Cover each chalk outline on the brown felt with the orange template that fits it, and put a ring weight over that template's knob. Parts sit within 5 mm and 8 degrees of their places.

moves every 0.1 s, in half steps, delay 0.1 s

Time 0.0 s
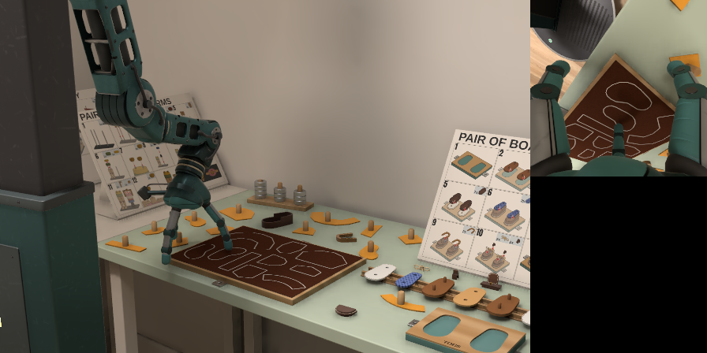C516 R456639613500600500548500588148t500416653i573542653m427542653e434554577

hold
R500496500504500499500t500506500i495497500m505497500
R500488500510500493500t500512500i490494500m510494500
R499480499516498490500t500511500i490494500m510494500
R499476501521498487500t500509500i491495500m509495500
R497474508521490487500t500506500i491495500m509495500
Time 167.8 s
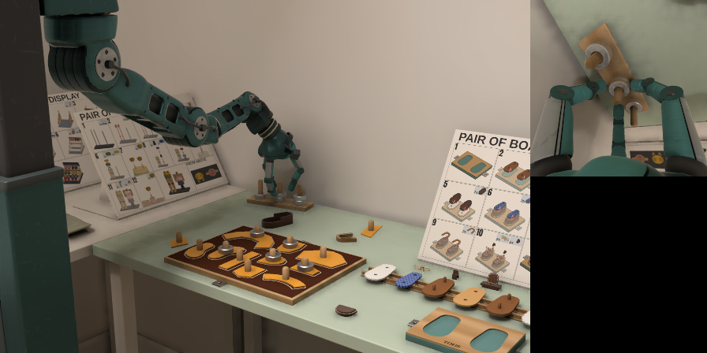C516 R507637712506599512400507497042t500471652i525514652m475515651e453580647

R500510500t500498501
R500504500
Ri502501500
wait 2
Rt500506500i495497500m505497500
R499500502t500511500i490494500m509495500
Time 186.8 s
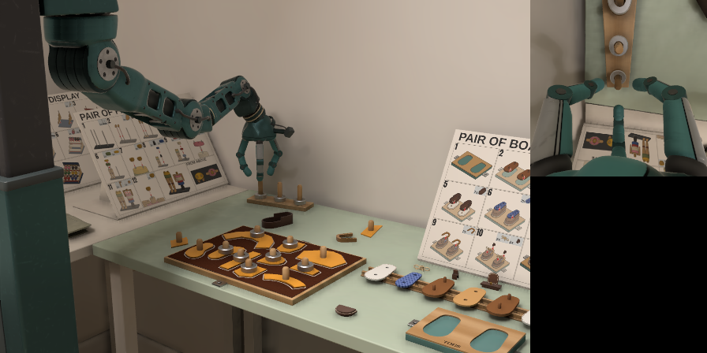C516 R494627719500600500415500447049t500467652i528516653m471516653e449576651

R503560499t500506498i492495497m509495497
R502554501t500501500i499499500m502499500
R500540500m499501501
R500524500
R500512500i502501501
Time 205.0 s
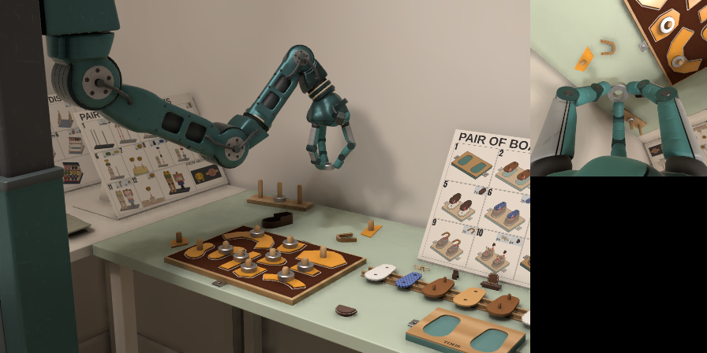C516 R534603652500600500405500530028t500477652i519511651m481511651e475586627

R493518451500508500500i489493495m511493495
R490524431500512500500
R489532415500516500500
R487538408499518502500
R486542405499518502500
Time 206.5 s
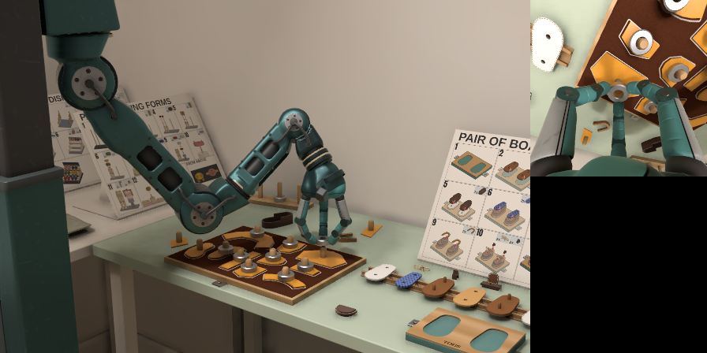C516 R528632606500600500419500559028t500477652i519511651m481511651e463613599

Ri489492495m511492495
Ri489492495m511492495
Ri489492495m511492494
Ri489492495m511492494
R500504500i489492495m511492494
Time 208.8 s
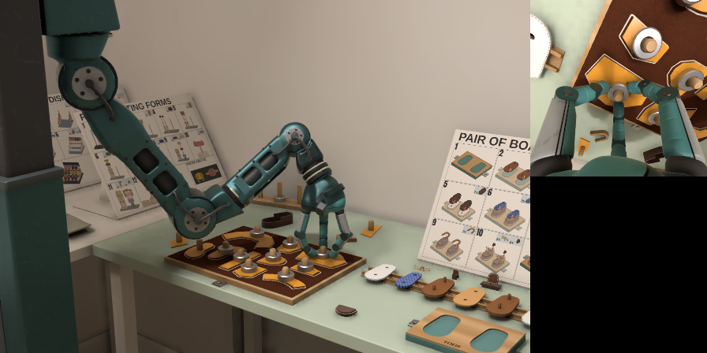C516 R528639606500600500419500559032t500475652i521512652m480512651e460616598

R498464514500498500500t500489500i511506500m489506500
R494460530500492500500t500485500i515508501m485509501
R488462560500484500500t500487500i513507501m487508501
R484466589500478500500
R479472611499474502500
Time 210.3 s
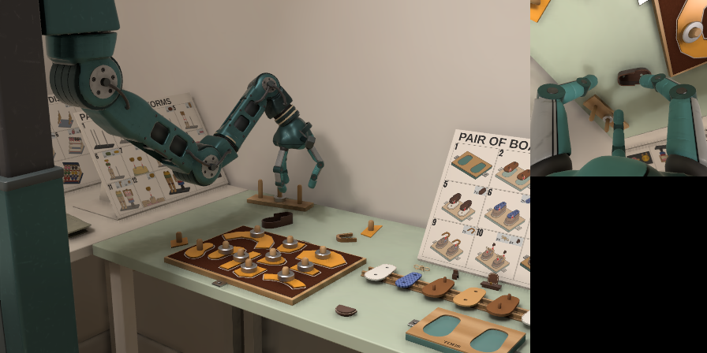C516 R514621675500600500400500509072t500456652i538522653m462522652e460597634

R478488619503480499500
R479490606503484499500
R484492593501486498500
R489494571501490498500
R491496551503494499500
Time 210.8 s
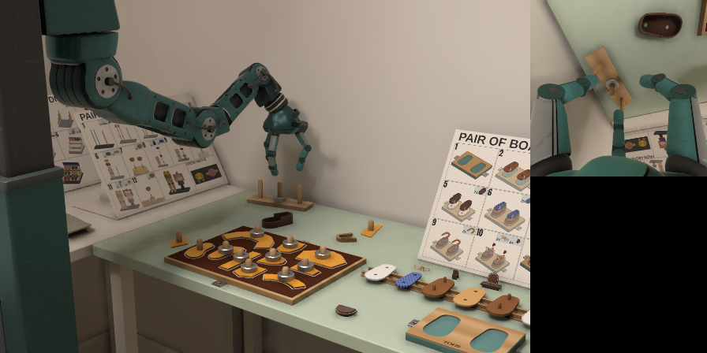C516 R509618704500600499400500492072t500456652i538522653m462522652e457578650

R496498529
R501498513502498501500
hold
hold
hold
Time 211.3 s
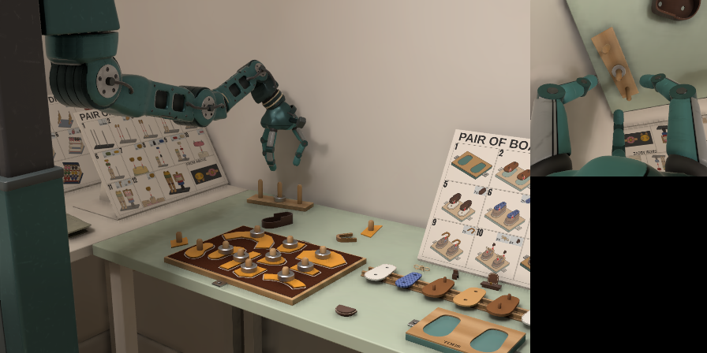C516 R508618712499600500401499488072t500456652i538522653m462522652e457569654

R500502500
R498512499e498514499
R498526499e498530499
R500538500e500540500
R502536501e500538500
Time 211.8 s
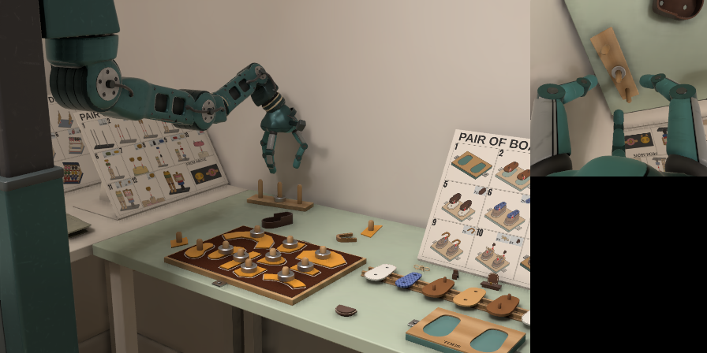C516 R507620712499600500401500488072t500456652i538522653m462522652e457573653

R502522501e500524500
R500506500
hold
hold
hold
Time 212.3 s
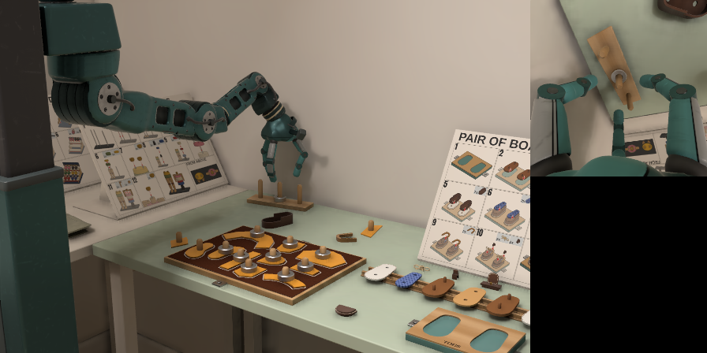C516 R508625712499600500401500488072t500456652i538522653m462522652e457578654

R498532499t500503500i498499500m502499500
R497562501499500497500t500508500i493496500m507496500
R496574500t500512500i490494500m510494500
R499560502t500512500i489494500m510494500
R500544500t500512500i489494500m510494500
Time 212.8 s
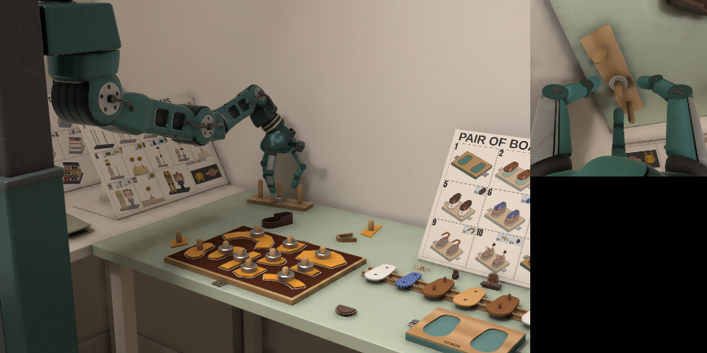C516 R507635712500600500401500488059t500463652i533519653m467519652e456580653

R501524498t500512500i489494500m510494500
R501510498t500511500i490494500m510494500
Rt500501500i495497500m504497500
Rt500498500i495497500m505497500
Rt500506498i494497497m505497498
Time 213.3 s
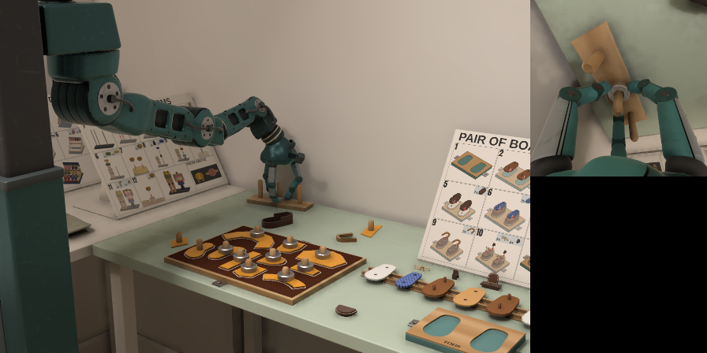C516 R507641712501600500401501488031t500477653i521512653m480512653e456581653

Rt500511496i489494495m510494495
Rt500514495i485491492m514492493
Rm513492493
hold
hold
R499490502i486492493
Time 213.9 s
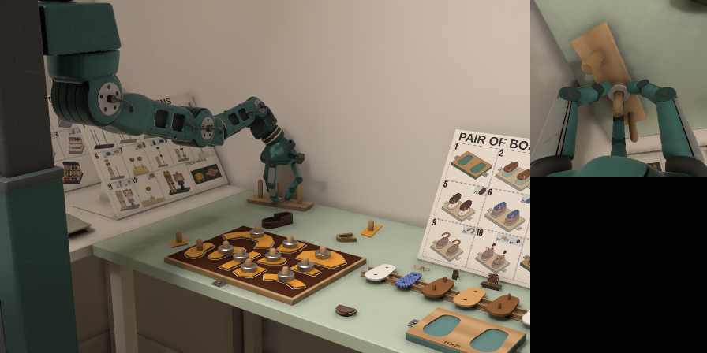C516 R507641712501600500401501488028t500477653i519511652m481511652e456581653

R499474502
R502450501
R501430498
R499426497
R496434494
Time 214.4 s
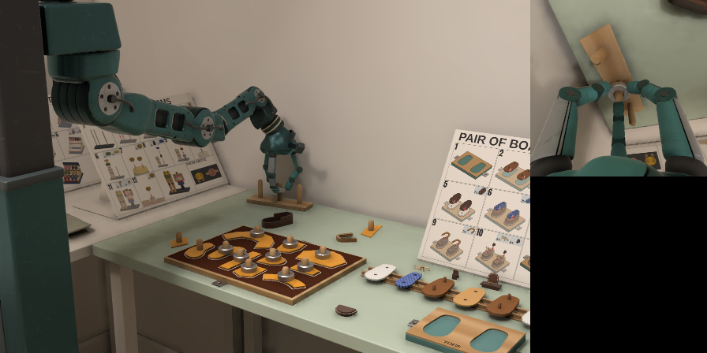C516 R507632712501600500401501488028t500477653i519511652m481511652e456581653

R489446476
R478456449499502502500
R467472425499504502500
R460482411499506502500
R456496403
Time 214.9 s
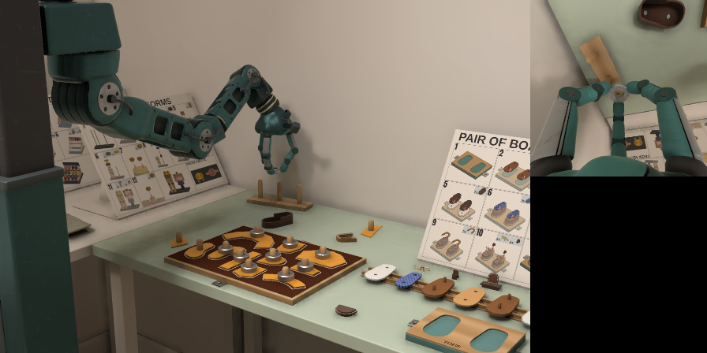C516 R503619703501600501401501490028t500477653i519511652m481511652e455590649

R458506404497506501500
R463518414t500513495i486493493m513494494
R470526428497504501500
R479530448497504501500i486493493m513494494
R487530469m513494494
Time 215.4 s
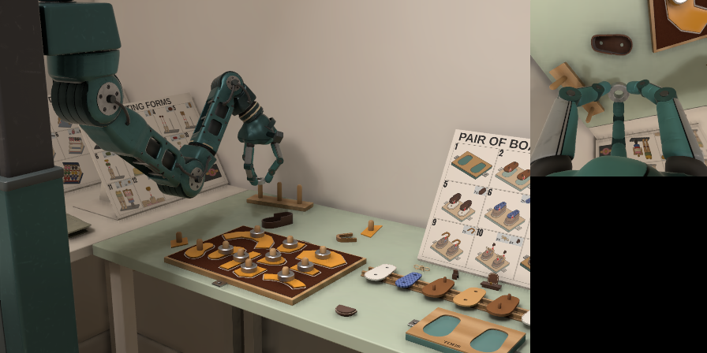C516 R493621680501600500400501494028t500478653i519511652m481511652e449608638

R493522486m513494494
R498512495m513494494
Rm513494494
Ri486493494m513494494
Ri486493494m513495494
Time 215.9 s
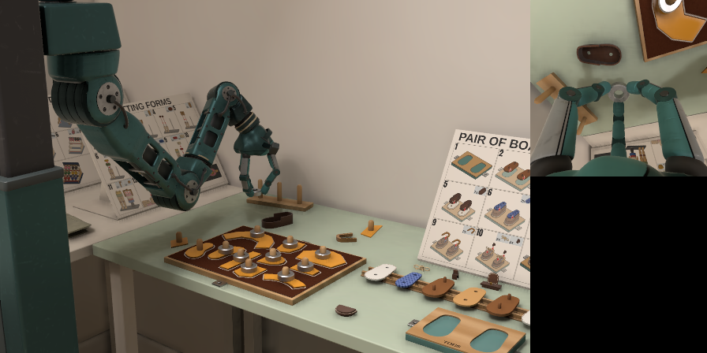C516 R491626676500600500400500495028t500478653i519511652m481511652e447613634

Ri486493494m513495494
Ri485493493m513495494
R500492500t500513494i485493493m513495494e498492499
R500478500i485493493m513495494e498478499
R500464500i485493493m513495494e500464500
R500452500i485493493m513495494e501456503
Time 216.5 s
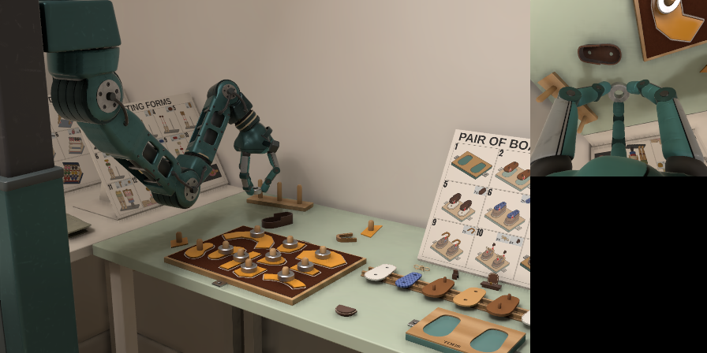C516 R491624676500600499400500495028t500478653i519511653m481511652e447611634

R500444500i485493493m513495494e503452503
R500450500i485493493m514495494e501454503
R500458500i485494493m514495494e500458500
R500460500i485494493m514495494e498460499
R500458500i485494493m514495494e498458499
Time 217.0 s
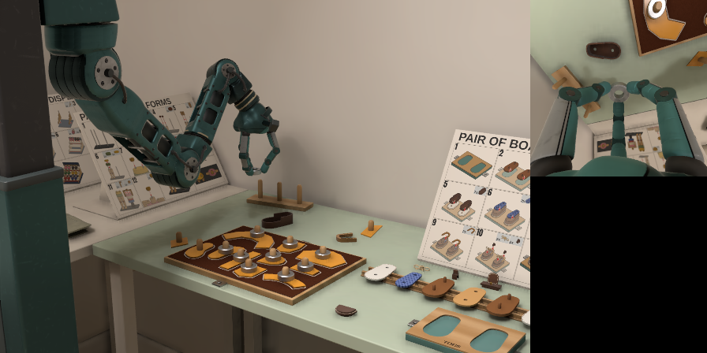C516 R491611676500600499400500495028t500478652i519511652m481511652e448599635

R500458500i485494493m514496494e498458499
R500458500i485494493m514496494e498458499
R500456500i485494493m514496494e500458500
R500456500i485494493m514496494e500458500
R500466500i485494493m514496494e497462497
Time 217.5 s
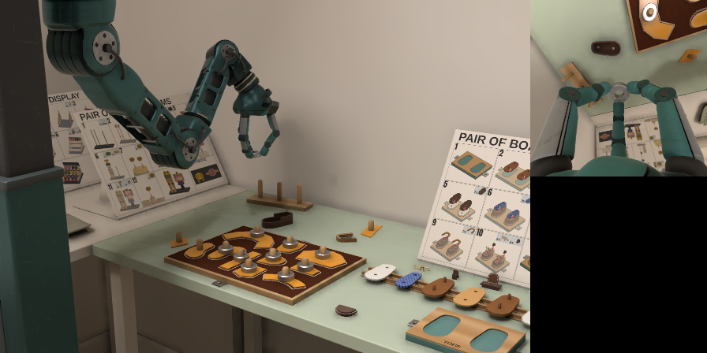C516 R491600676500600499400500495028t500478652i519511652m481511652e448588635

R500480500i485494493m514496494e496474494
Ri485494493m514496494
Ri485494493m514496494
Ri485494493m514496494
Ri485494493m514496494
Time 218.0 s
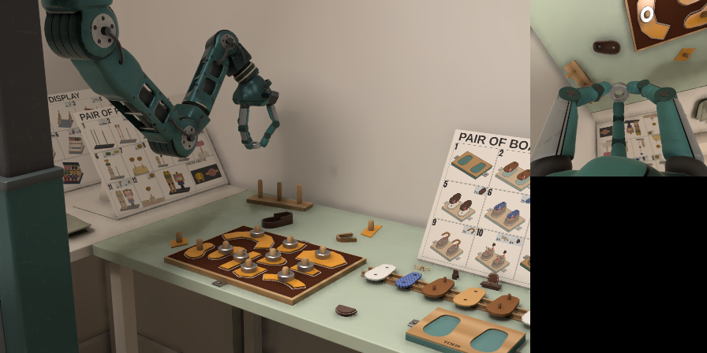C516 R491596676500600499400500495028t500478652i519511652m481511652e447582634

Ri485494493m514496494
R496500494i485494493m514496494
R490506483500498500500i485494494m514496494
R479514463503494499500i485494494m514496494
R466524438507492494500i485495494m514496494
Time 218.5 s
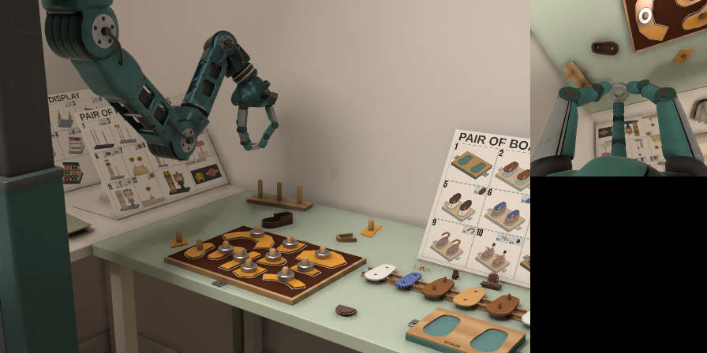C516 R490596674500600500400500494028t500478652i519511653m481511652e447584633

R457532418507490494500i484494493m514496494
R452536408504490495500i484494493m514497494
R450540407501492498500i484494493m514497494
R450544409500494500500i484494493m514497494
R451546410497494501500i484494493m514497494
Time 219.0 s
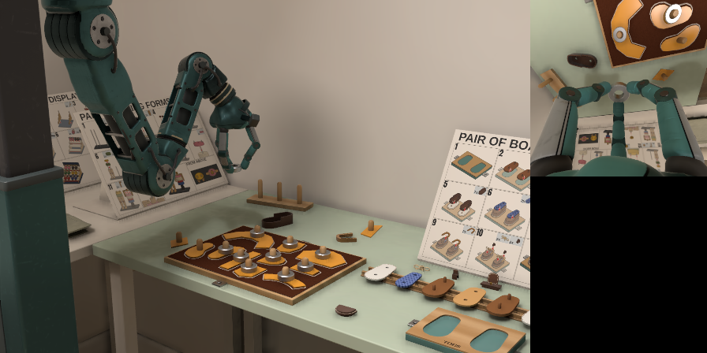C516 R478606652504600504401505486028t500478652i520511653m481511652e436598615

R451548410494496504500i484494493m514497494
R451550412493496506500i484494493m514497494
R454556415495498507500i484494493m514497494
R458560421496498505500i484494493m514497494
R463562430i484494493m514497494
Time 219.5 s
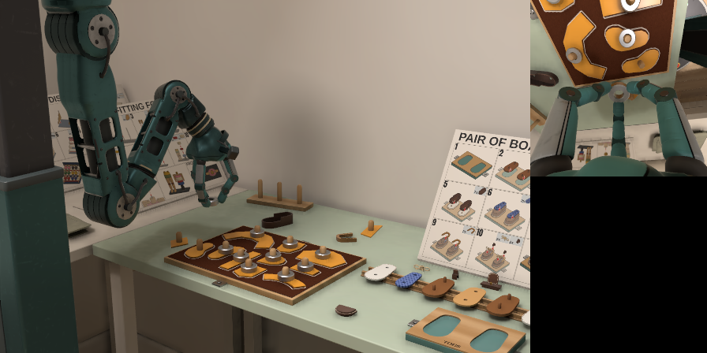C516 R466619629501600501402501483028t500478652i520511653m481511652e421607591

R472560449i484494493m515497494
R483554469i484495493m515497494
R493540486t500512495i484495493m515497494
R498524495i484495493m515497494
R500510500i484495493m515497494
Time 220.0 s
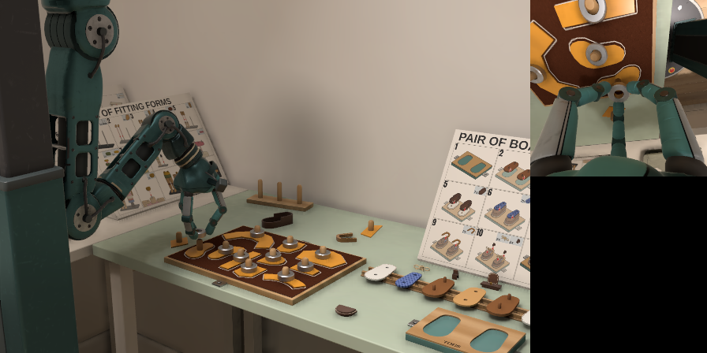C516 R461632619500600500402500482028t500478652i520511653m481511652e405606573

Ri484495493m515497494
Ri484495493m515497494
Ri484495493m515497494
Ri484495493m515497494
R502502501i484495493m515497494
R501508503i484495493m515497494
R499514502i484495493m515497494
R498522499i484495493m515497494
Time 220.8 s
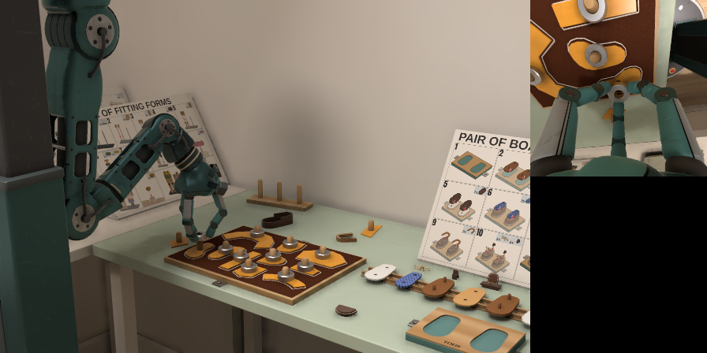C516 R461634619500600500402500482028t500478653i519511653m481511652e405606572

R500524500i484495493m515498494
R501522498i484495493m515498494
R501516498i484495493m515498494
R499510497i484495493m515498494
R500504500i484495493m515498494
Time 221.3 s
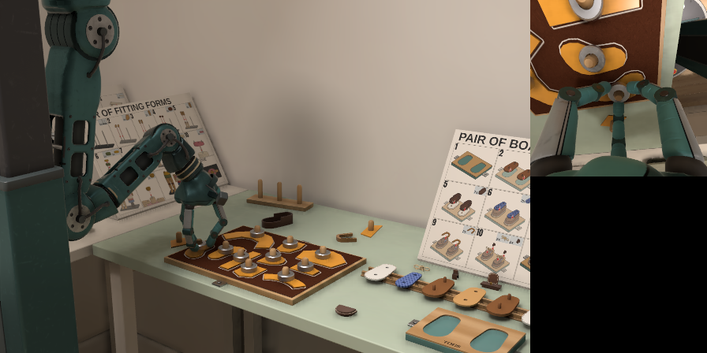C516 R461639619500600500402500482028t500478652i519511653m481511652e403605570

Ri484495493m515498494
R500500500i484495493m515498494
Ri484495493m515498494
Ri484496493m515498494
R500500500t500506498i492498497m508499497
R500502500t500500499i499500500m501500500
Rt500499500i501500500m499500500
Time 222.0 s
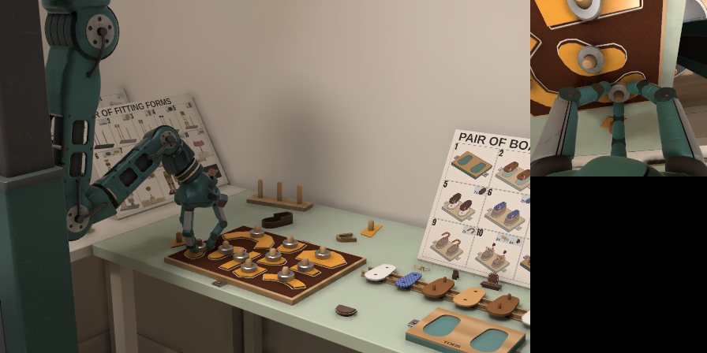C516 R461640619500600500402500482028t500477653i520511653m481511652e403605569

R500500500t500499500i502501500m499501500
R500492500t500499500i502501500m498501500
R500480500t500498500i503502500m498501500
R505460504t500492500i507504500m493504500
R515440511t500487500i511506500m489507500
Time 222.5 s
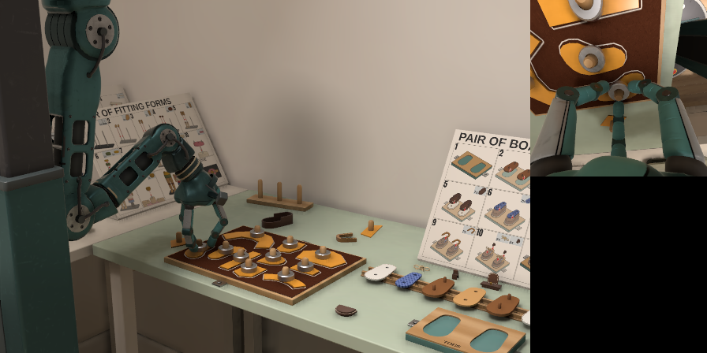C516 R461638619500600500402500482034t500475653i522513653m479512653e403605570

R531428524t500487500i511507500m488507500
R551426539
R562432548
R564442549
R554456541
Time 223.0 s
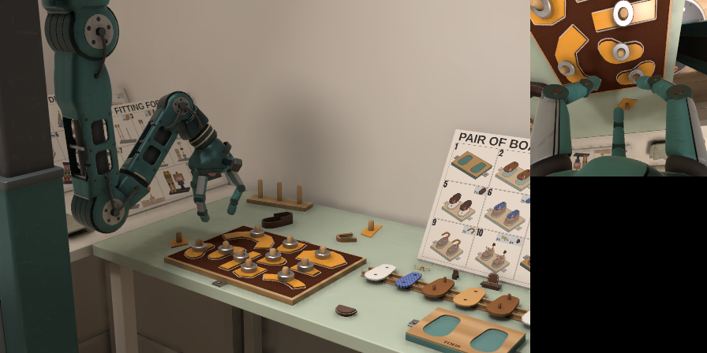C516 R470621626500600501402500482063t500460653i534520653m466520653e419607587

R543466531
R529478523
R516490513
R507496505
hold
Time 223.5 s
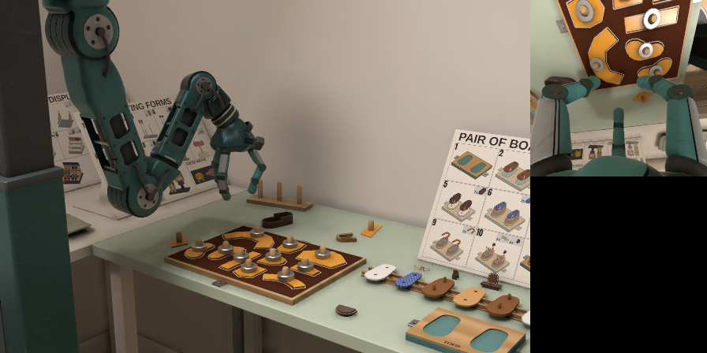C516 R480613634500600500402500482064t500460653i535520653m465520653e431604600

hold
hold
hold
hold
hold
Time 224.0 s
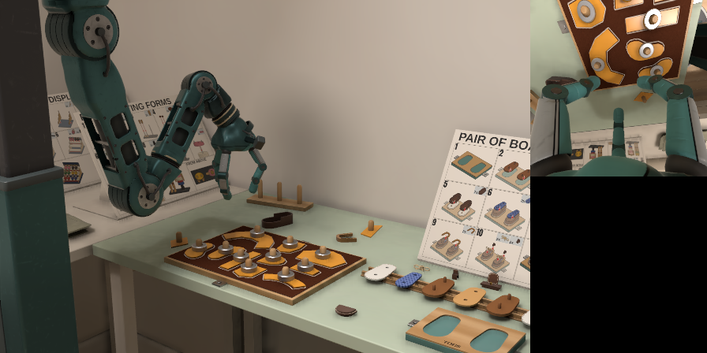C516 R480613634500600500402500482064t500460653i535520653m465520653e432604600

hold
hold
hold
hold
hold
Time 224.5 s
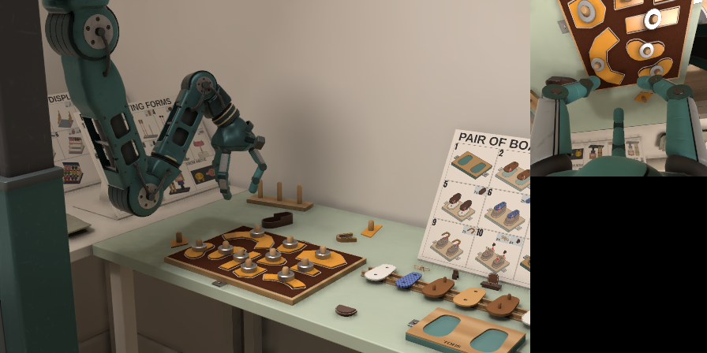C516 R480613634500600500402500482064t500460653i535520653m465520653e432604600

done
